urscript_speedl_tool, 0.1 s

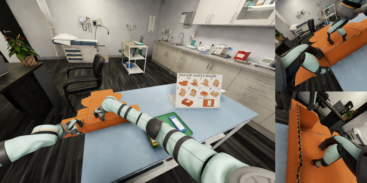R -228 548 422, 0 100 0, -90 0 44, 45, tips 13 10 105, 18 67 105, 3 67 105. L -296 513 310, 30 94 18, 36 7 -93, 36, tips 13 -15 104, 17 -64 105, 3 -64 105. Base. Head -23 26. Camera 563, 4 58 82, 100 -7 0

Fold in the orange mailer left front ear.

speedl(in_tool([0.000, 0.000, 0.000, 0.00, 0.00, 0.00]), a=5) # right
rq_move(115) # right
set_thumb([0.000, 0.000, 0.000]) # right
set_index([0.000, 0.000, 0.000]) # right
set_middle([0.000, 0.000, 0.000]) # right
speedl(in_tool([0.082, 0.011, 0.038, 0.00, 0.00, 0.00]), a=5) # left
rq_move(140) # left
set_thumb([0.000, 0.000, 0.000]) # left
set_index([0.000, 0.000, 0.000]) # left
set_middle([0.000, 0.000, 0.000]) # left
set_base([0.000, 0.000, 0.00])
set_head([0.00, 0.00])
